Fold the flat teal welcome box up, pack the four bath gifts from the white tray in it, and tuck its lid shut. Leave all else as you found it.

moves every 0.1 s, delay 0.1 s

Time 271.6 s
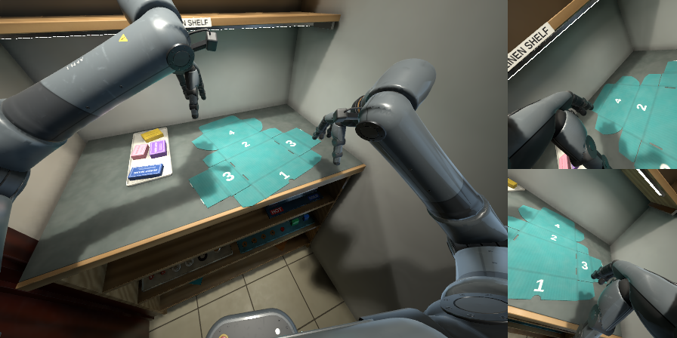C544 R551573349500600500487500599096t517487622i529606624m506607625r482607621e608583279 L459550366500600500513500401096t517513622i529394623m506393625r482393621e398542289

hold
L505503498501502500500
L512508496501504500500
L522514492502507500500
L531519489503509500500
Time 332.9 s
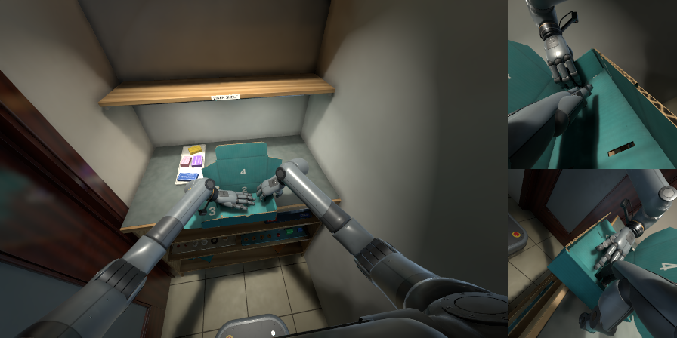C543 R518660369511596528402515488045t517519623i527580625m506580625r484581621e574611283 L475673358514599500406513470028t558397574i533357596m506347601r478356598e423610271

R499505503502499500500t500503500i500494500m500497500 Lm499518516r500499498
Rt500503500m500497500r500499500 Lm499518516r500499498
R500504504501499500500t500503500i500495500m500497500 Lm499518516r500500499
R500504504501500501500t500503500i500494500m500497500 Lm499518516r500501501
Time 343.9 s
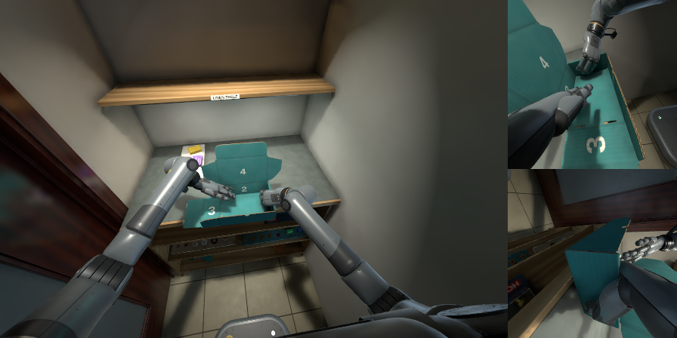C543 R517661369500569573402513487003t516538622i525558624m506557623r487556620e575620259 L452651349498596471412485455027t558397574i533357596m506349604r478357597e413608266

L489476462507485501500m500498497e486520445
L491483458506485503500m500497496e489517441
L491491453506485504500m500498497r500500499e492514437
L491498450506485505500m500496496r500501500
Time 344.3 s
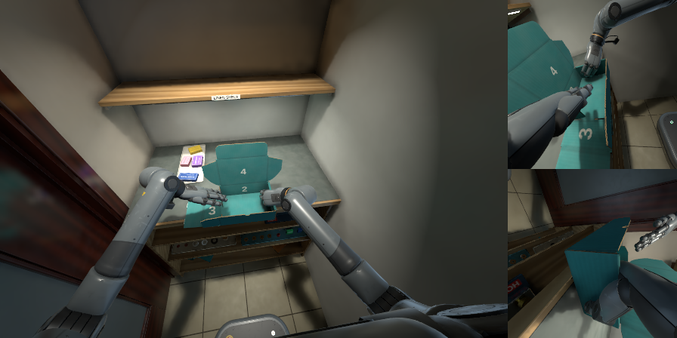C543 R517661369500569573402513487003t516538622i525558624m506557623r487556620e576620260 L447642332501598482424489436027t558397574i533357596m506349604r478355597e408616241

L491502449505485506500m500498497
L493505452505486505500m500497497
L496513459503486505500m500501500
L501524469501485504500m500501500
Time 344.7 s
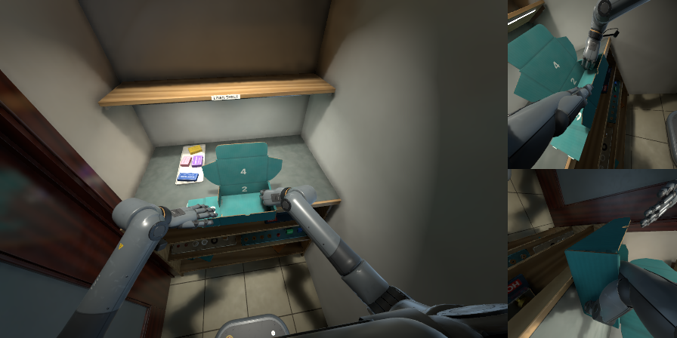C543 R517661369500569573402513487003t516538622i525558624m506557623r487556620e576620260 L444643310497600491441491420029t558397574i533357596m506346601r478356597e409616212

L504534480499485503500e522499463
L506541486498486502500e525501473
L503534500498490501500
L494517519498497500500
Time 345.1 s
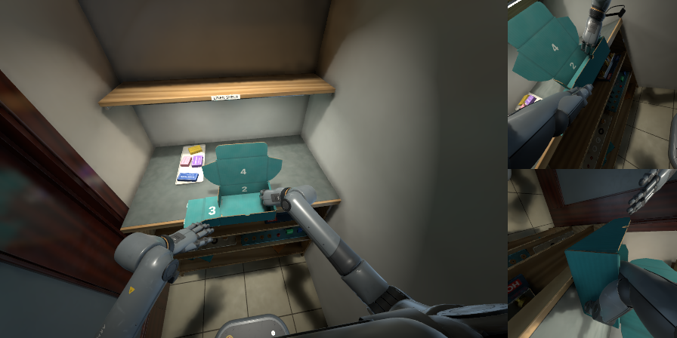C543 R517661369500569573402513487003t516538622i525558624m506557623r487556620e576620260 L445657301495599489460488409028t558397574i533357596m506348601r478356597e418616200

L486504533499502499500
L483501537499503498500
L489500538498505497500m500501502
L499498539497509495500
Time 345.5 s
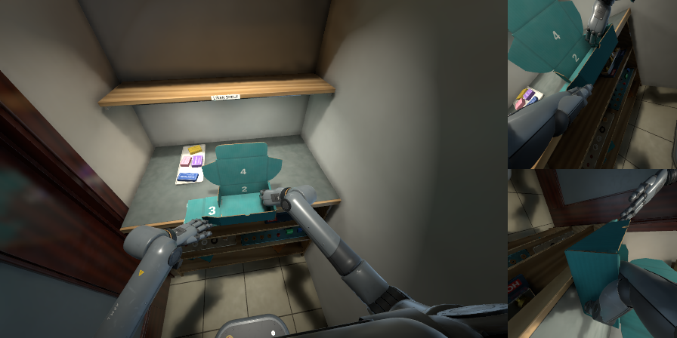C543 R517661369500569573402513487003t516538622i525558624m506557623r487556620e576620260 L440659313497599487458487410028t558397574i533357596m506348602r478356597e414619215

L506496536496512494500
L508496529495514494500m500498498
L510496522495515495500
L511497518496515497500i500498498
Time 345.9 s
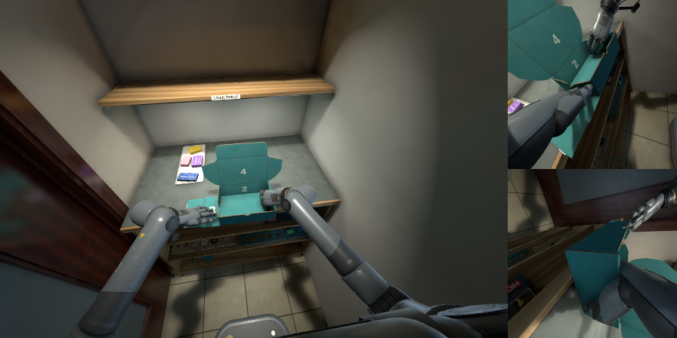C543 R517661369500569573402513487003t516538622i525558624m506557623r487556620e576620260 L442658326502598481441485421027t558397574i533359598m506348603r478356597e410618234

L511498515497516499500i500498497
L511499513497516500500i500498497
L513499509497516500500i500498498
L514500505497516500500i500499500
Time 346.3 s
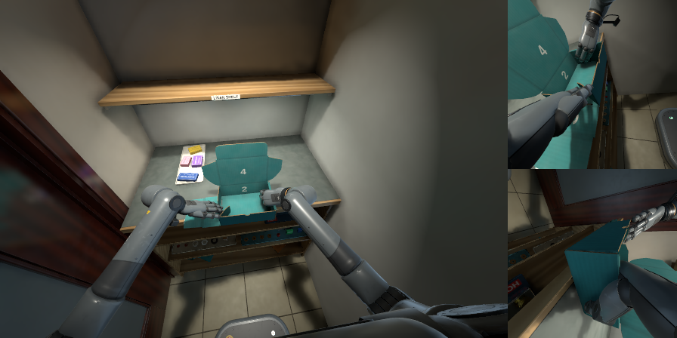C543 R517661369500569573402513487003t516538622i525558624m506557623r487556620e576620260 L447656331498597476424483438028t558397574i533358596m506348602r478356597e409615246

L515501500498515500500i500499500
L514502498498513500500i500499499
L511502499499509499500i500501501
L505501501499505500500i500502502
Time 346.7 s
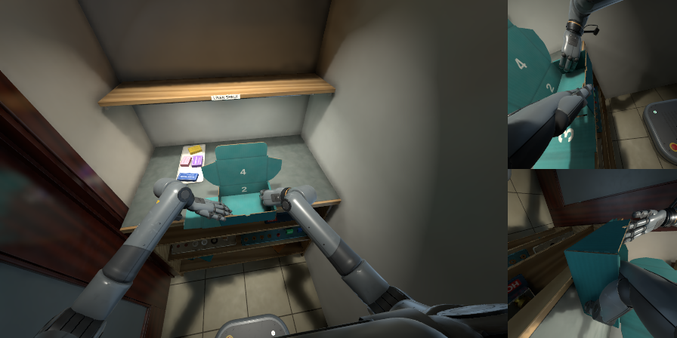C543 R517661369499569573402513487003t516538622i524558624m506557623r487557620e576620260 L453656330493596474413481455029t558397574i533356595m506348602r478356597e410614251

Li500502502
Li500502502
R502512501 L500502500500500500500i500498496
Li500497495
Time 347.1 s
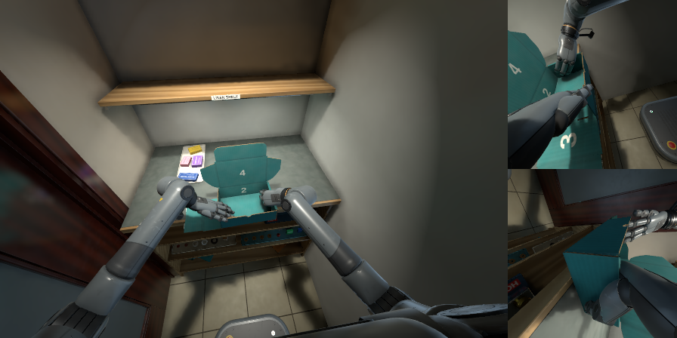C543 R517661369499568573402513486003t516538622i524558624m506558623r487557620e576620259 L454656331492596474411482457027t558397574i533359599m506348602r478356597e410614252

Li500497494
L497499504500501500500i500497495
L494492510502502498500i500498496
L491484508504499498500i500499498
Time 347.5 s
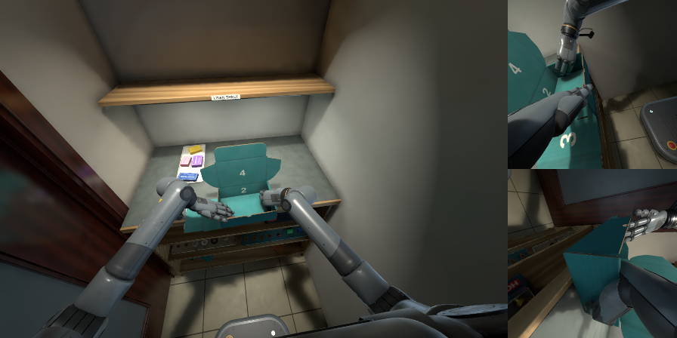C543 R517661369499568573402513486003t516538622i524558624m506558623r487557620e576620260 L453655331493597475411482458028t558397574i533357595m506348602r478356597e409613252

L491478499506495499500i500500499
L491477490507491499500e495505474
L491479485507489499500i500502503
L487491480506490499500i500500502
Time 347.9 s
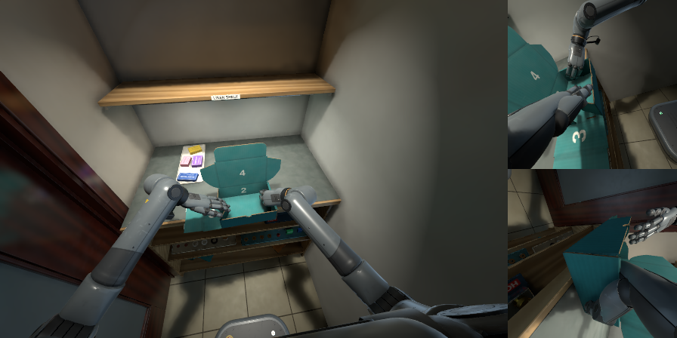C543 R517661369499568573402513486003t516538622i524558624m506558623r487557620e576620260 L449646329497599484415489448029t558397574i534356593m506348602r478356597e407615242

L479507475506491499500i500501502
L471520471506492498500i500501501
L468525469506493497500i500501501
L467527470507493497500
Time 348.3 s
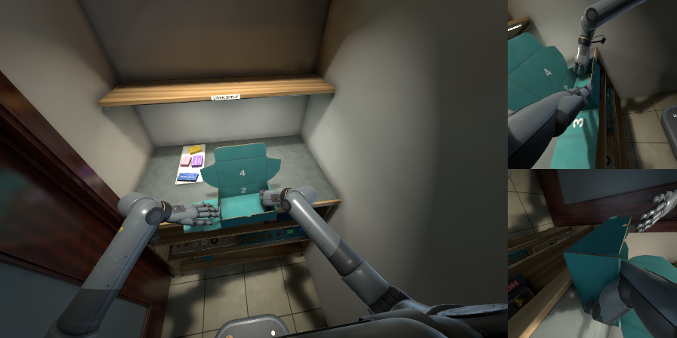C543 R517661369499568573402513486003t516538622i524558624m506557623r487557620e576620260 L439649317501600494423497437028t558397574i533358596m506348602r478356597e405615219

L468528470507493497500e510493446
L472525473506494498500e512493456
L478520480504496499500e509493469
L486513489502497499500
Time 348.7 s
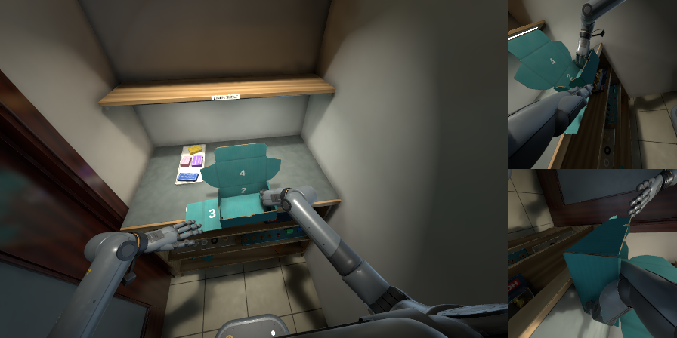C543 R517661369499568573402513486003t516538622i524558624m506558623r487557620e576620260 L426659305505600505429507430028t558397574i533357596m506348602r478356597e410612200

L494506497
hold
hold
hold
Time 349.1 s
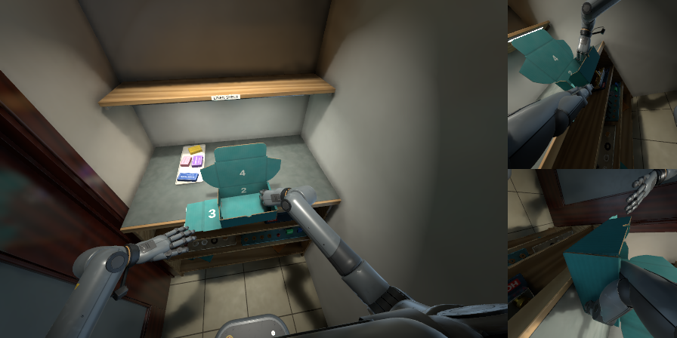C543 R517661369499568573402513486003t516538622i524558624m506558623r487557620e576620260 L423662302506600506431508428028t558397574i533357596m506348602r478356597e410611198

hold
L501501503
L502500503
L501500503
hold
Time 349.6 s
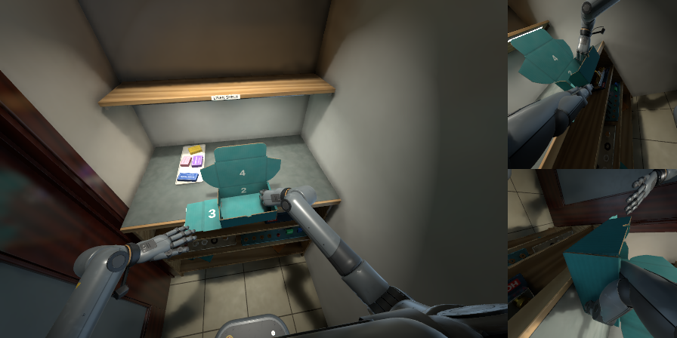C543 R517661369499568573402513486003t516538622i524558624m506558623r487557620e576620260 L424662303506600506431508428028t558397574i533357596m506348602r478356597e410611198

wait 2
Lt503502501i500501502
Lt518518511i499508510m500506506r500501502
Lt521547529i498517517m500518515r501509509
Lt501575544i496532524m500530518r502518515
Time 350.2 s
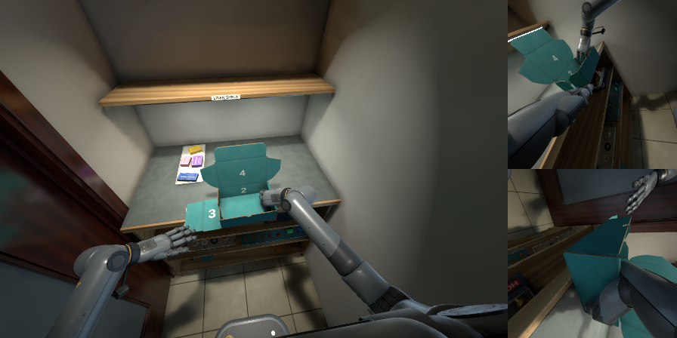C543 R517661369499568573402513486003t516538622i524558624m506558623r487557620e576620260 L424661303506600506431508428032t568404579i533361601m506350605r478357598e410611198

Lt459591541i497525517m500532516r503525518
Lt444574524i498517510m500525510r503527515
Lt455546506i499508504m500516505
Lt475522497m500510502r501512505
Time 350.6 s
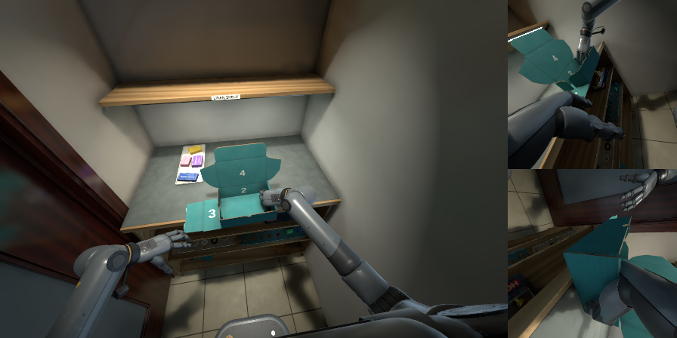C543 R517661369499568573402513486003t516538622i524558624m506558623r487557620e576620260 L424662303506600506431508428094t535498626i529390622m506386624r481385618e410611198

Lt488510497m500505500
L501503502501499498500t493495500i499506502m500508500r501508501
L502505502502496493500i499505501m500511500r501511500
L504509503503492487500t499496501r501506500
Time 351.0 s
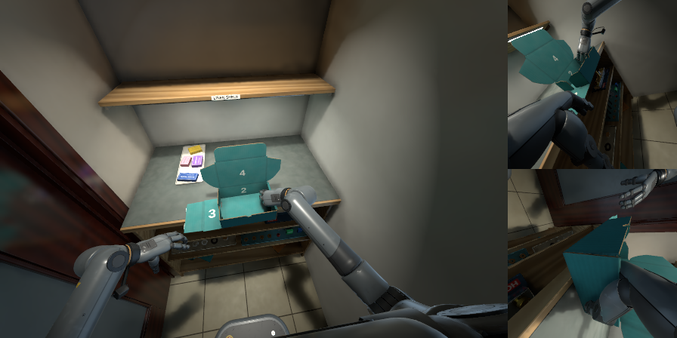C543 R517661369499568573402513486003t516538622i524558624m506558623r487557620e576620260 L424662303508599507432511428095t518508623i529398625m506396625r482396621e411612197

L506512504504488482500t500497500i500502499m500504499r500504500
L508514504505486479500m500502500r500502500
L509515504506485477500t500498500
L511516506506484475500i500497499m500501500
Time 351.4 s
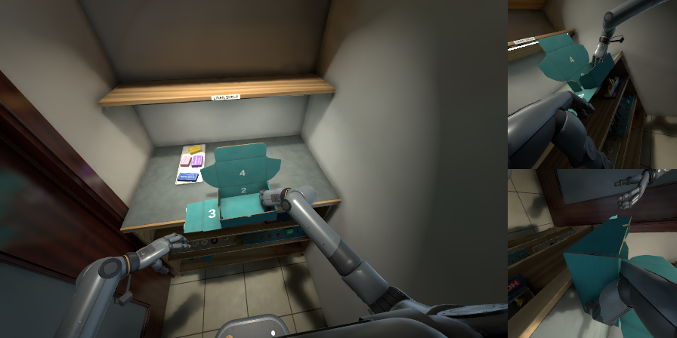C543 R517661369499568573402513486003t516538622i524558624m506558623r487557620e576620260 L428667304533593517452532419084t517503624i528403625m506403625r483402621e421614194

L512518507507482473500i500501500
L512519507506483474500
L510519507505487480500e519508507
L507521508503492487500e502505509
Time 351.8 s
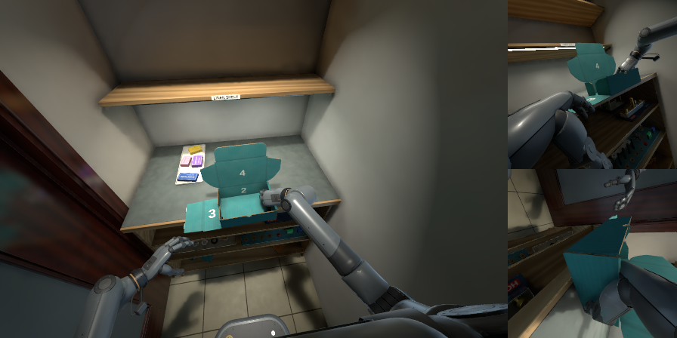C543 R517661369499568573402513486003t516538622i524558624m506558623r487557620e576620260 L433673307558573537489552415084t517503624i528403625m506404625r483403621e432618196

L502526508501495493500e491504513
L499525514e491506520
L496519523e493508527
L495511531500500500500e492508529
